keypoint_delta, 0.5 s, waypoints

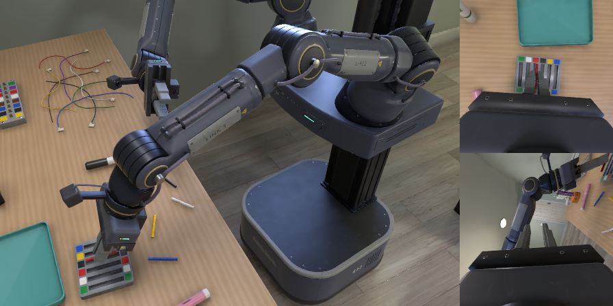R -128 500 663, 29 -18 -94, -14 96 -23, 24. L -228 642 428, -44 89 -14, -33 -2 94, 5. Camera 694, 0 68 73, 100 0 0

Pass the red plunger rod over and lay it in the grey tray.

R501501499500499499500499499 L497502500501501500504500492
